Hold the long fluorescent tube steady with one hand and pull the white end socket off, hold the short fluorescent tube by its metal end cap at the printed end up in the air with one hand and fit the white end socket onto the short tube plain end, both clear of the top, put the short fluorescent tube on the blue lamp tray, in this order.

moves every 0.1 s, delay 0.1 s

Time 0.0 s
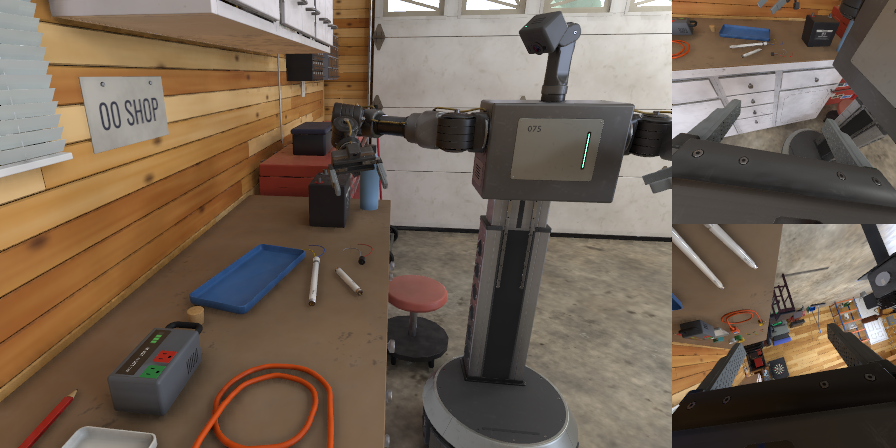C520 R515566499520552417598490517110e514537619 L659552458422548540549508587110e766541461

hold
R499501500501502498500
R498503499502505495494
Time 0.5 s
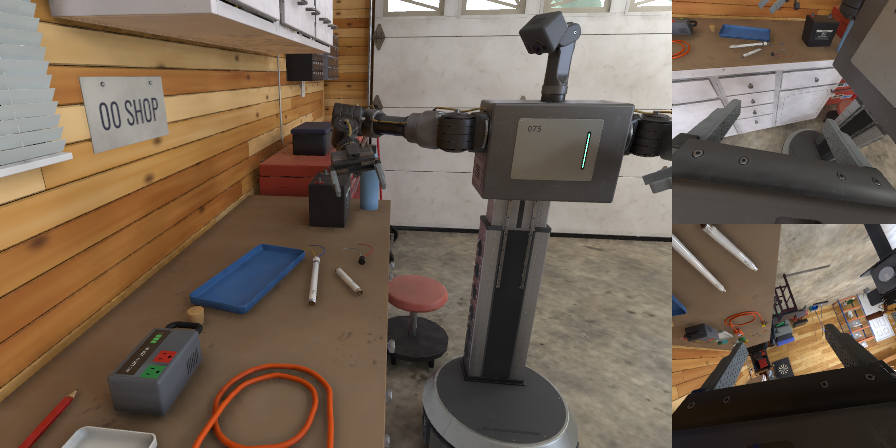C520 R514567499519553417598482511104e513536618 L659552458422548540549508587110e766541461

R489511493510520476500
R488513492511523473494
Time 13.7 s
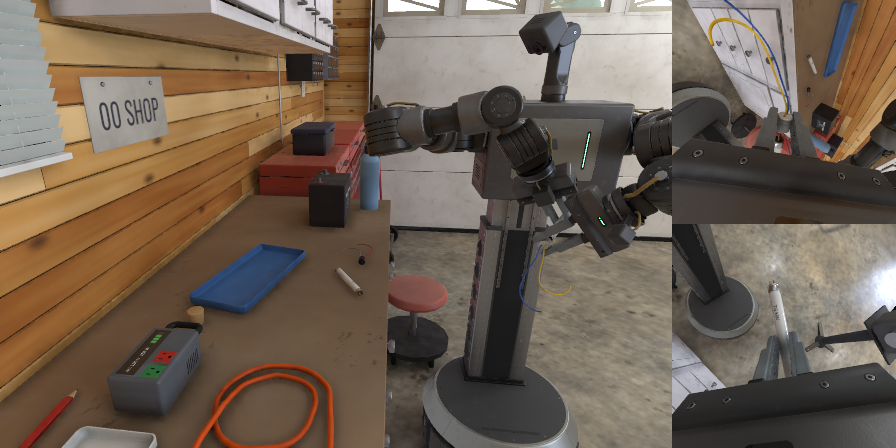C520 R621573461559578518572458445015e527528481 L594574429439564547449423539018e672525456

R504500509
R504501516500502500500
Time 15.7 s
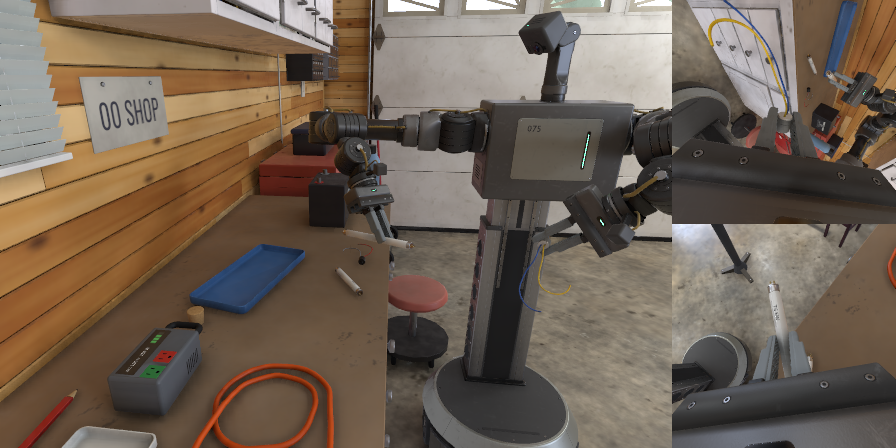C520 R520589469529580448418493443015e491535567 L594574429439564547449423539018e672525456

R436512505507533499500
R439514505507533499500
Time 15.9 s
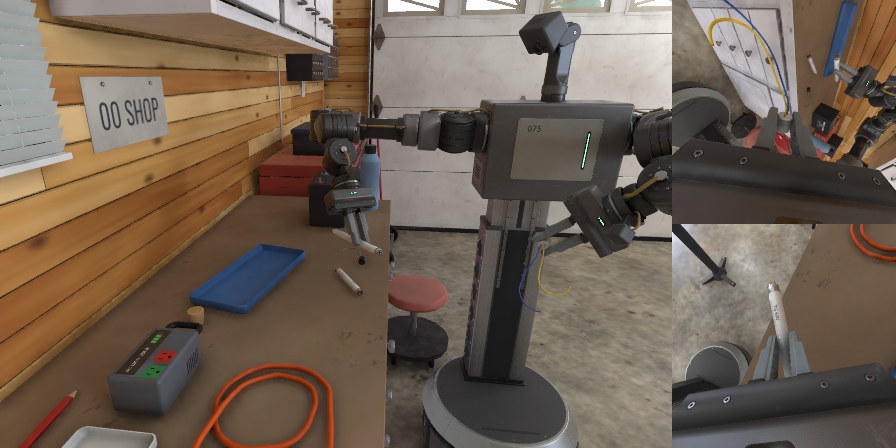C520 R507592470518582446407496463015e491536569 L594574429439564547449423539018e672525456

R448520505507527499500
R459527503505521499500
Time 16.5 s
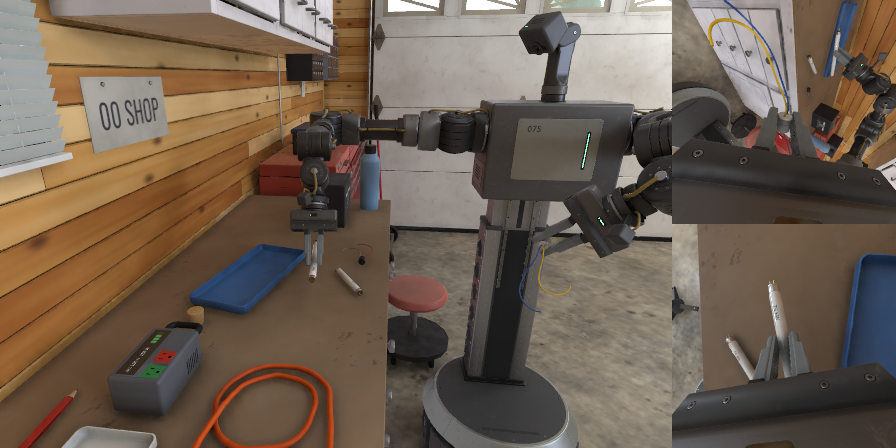C520 R485610472500587451400500499015e490537566 L594574429439564547449423539018e672525456

R502527499
R502518499
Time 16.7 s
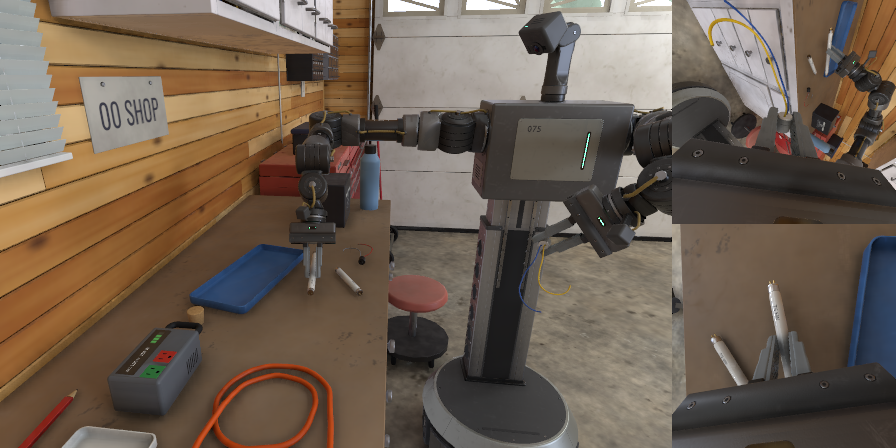C520 R485617472500587450400500499015e490538565 L594574429439564547449423539018e672525456

R502509499
hold
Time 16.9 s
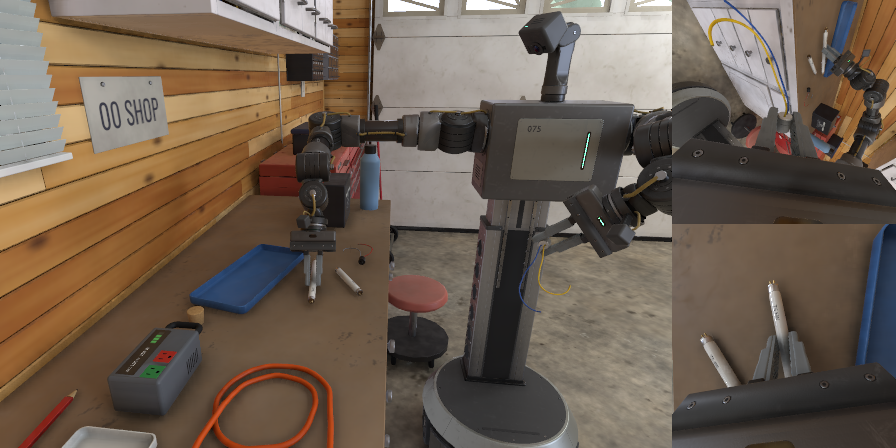C520 R485620472500587450400500499015e490539564 L594574429439564547449423539018e672525456

hold
hold
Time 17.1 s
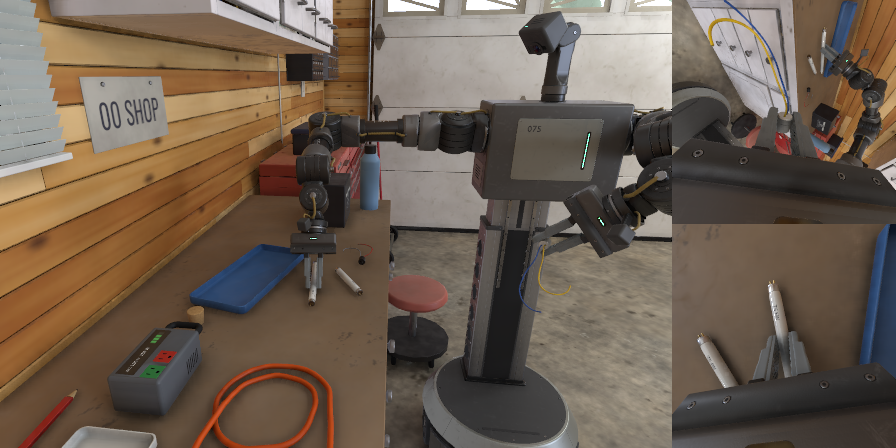C520 R485620472500587450400500499015e490539564 L594574429439564547449423539018e672525456

hold
R500500500500500500515
hold
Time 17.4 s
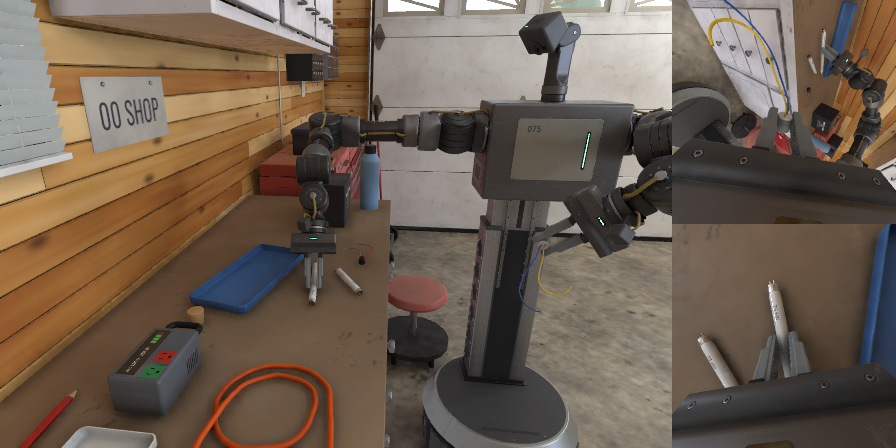C520 R485620471500587450400500499015e490539564 L594574429439564547449423539018e672525456

hold
hold
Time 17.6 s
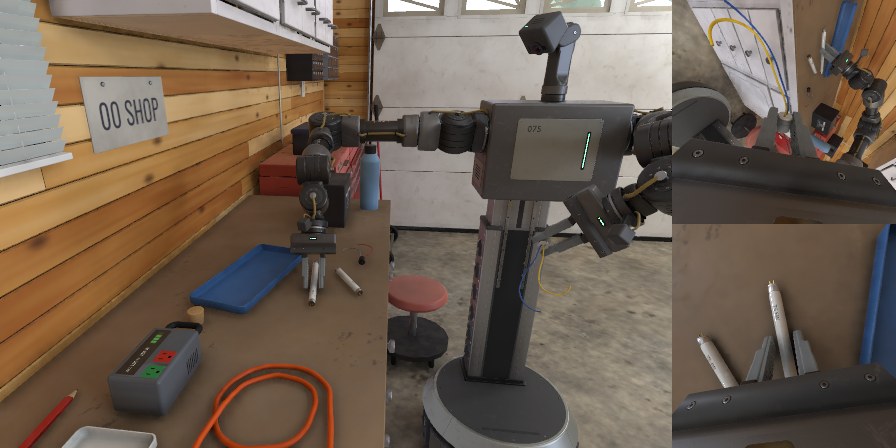C520 R485620472500587450400500499030e490539564 L594574429439564547449423539018e672525456

R501495500
R501487500
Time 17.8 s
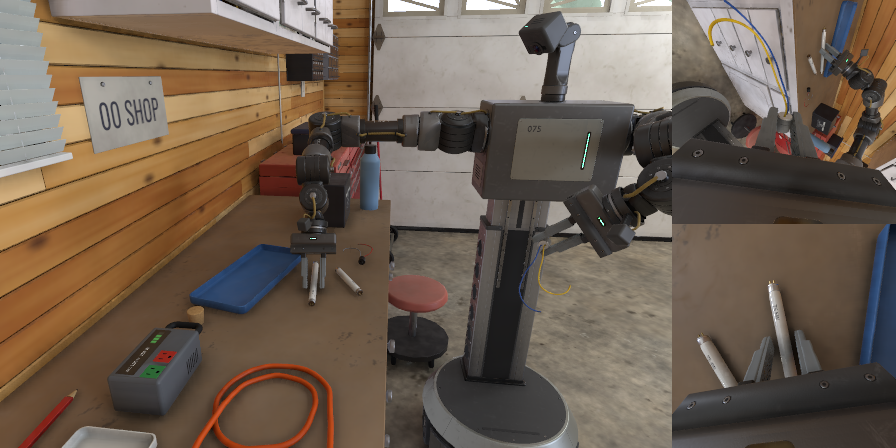C520 R485620471500587450400500499030e490538564 L594574429439564547449423539018e672525456

R504478500500499500500
R509469499500497500500
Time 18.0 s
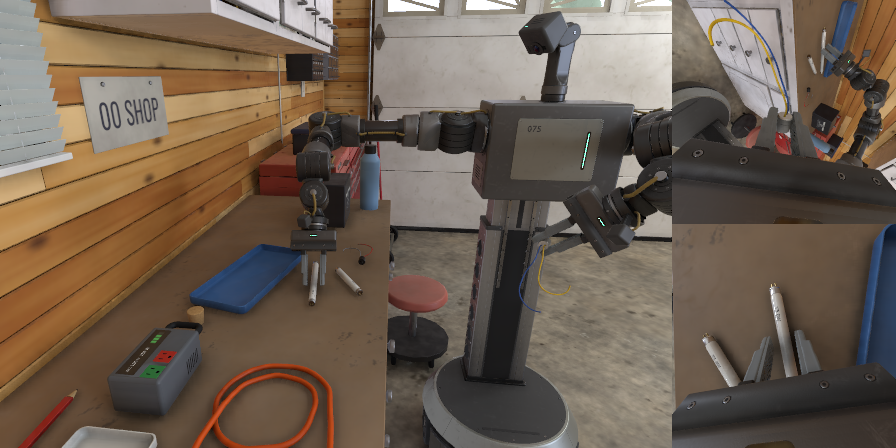C520 R485616472501587450400500498030e490538565 L594574429439564547449423539018e672525456

R523471496500491500506
R541484493500482500500
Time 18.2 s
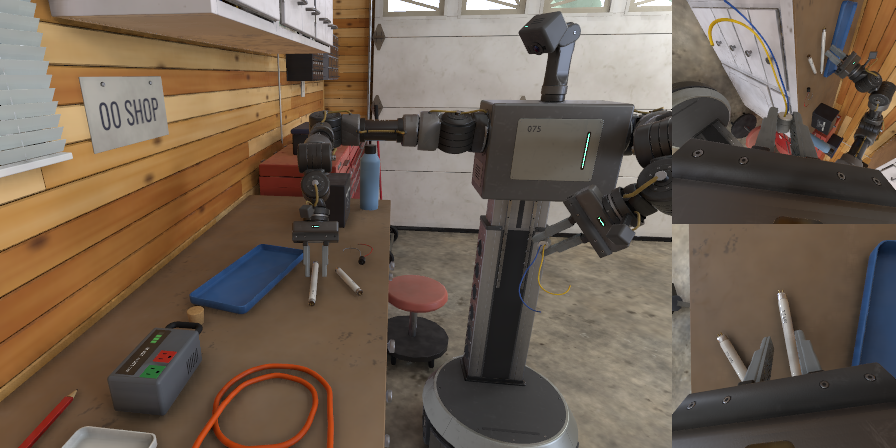C520 R489609471503587450400500494030e490537566 L594574429439564547449423539018e672525456

R551497492500477500509
R549503492500478499500
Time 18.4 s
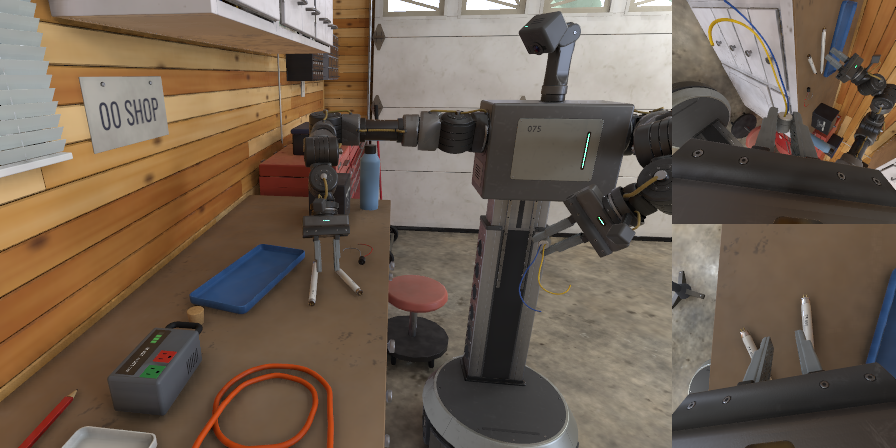C520 R500608469511587451403499478039e490537564 L594574429439564547449423539018e672525456

R538503494500483499500
R527502496500488500500
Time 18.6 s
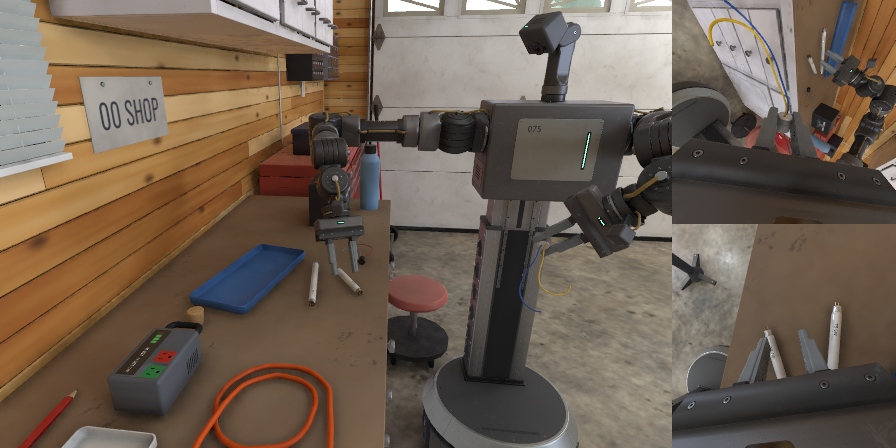C520 R508609468517587453406500465039e490538561 L594574429439564547449423539018e672525456

R516501498500493500500
hold
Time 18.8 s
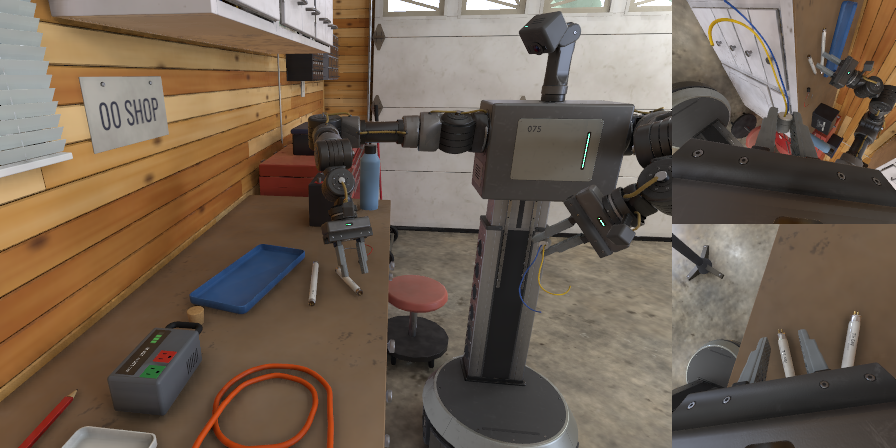C520 R511609468520587454408500460039e490539560 L594574429439564547449423539018e672525456

hold
hold
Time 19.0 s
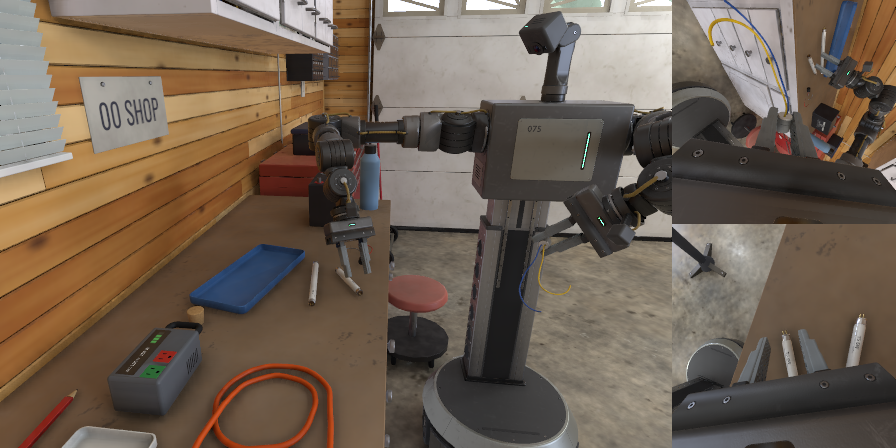C520 R512609468520587454408500460039e490539560 L594574429439564547449423539018e672525456

R502506495500500500494
R505512491500500500490
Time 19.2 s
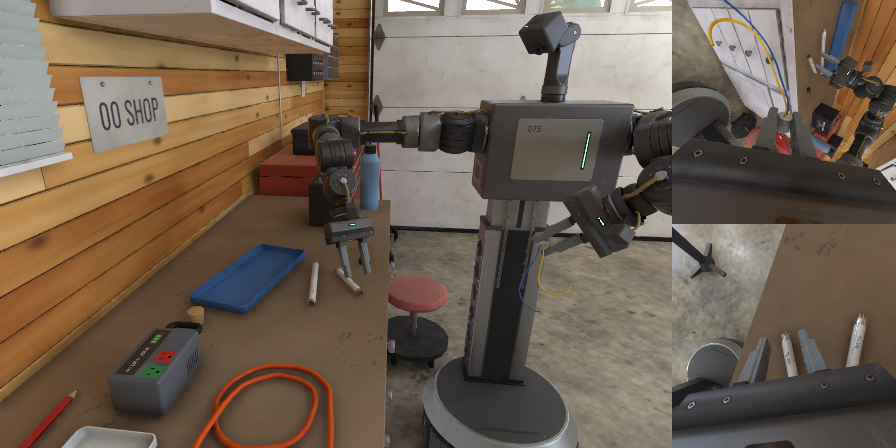C520 R512610467520587454408500460039e490539559 L594574429439564547449423539018e672525456

R506518490
R504519492500500500493
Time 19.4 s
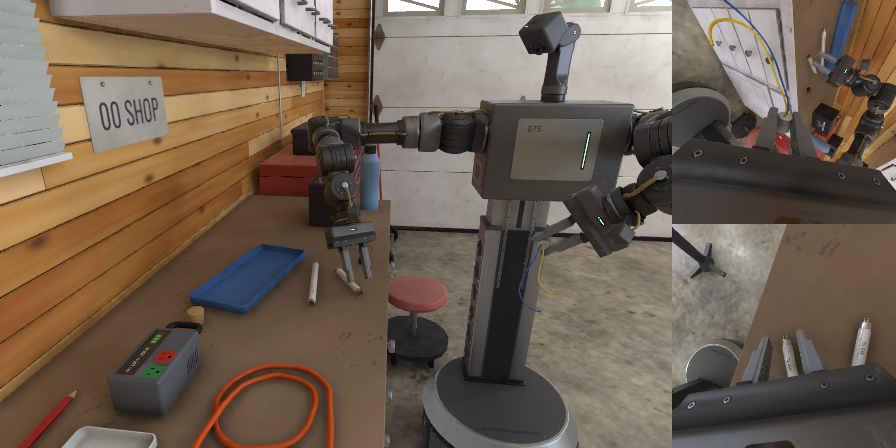C520 R513614465520587454409500460029e490541556 L594574429439564547449423539018e672525456

R502518496
R501515500
